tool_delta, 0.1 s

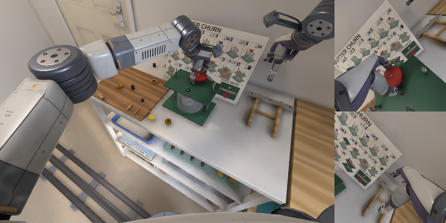R 358 300 445, 0 100 0, 36 0 93, 96, tips 15 -13 123, 24 106 124, 6 106 125, -10 40 66, -21 39 60. L 130 379 510, 0 100 0, -65 0 -76, 64, tips 14 -9 124, 24 -88 125, 7 -88 125, -10 -43 56, -22 -42 51. Base. Head -6 51. Camera 532, 0 77 64, 100 0 0

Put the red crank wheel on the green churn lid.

R500500500t500501500i500499500m500500500r500500499l500500500 L500500505500500500485t501496500i500502500m500502500r500500500l501500500 B500500500
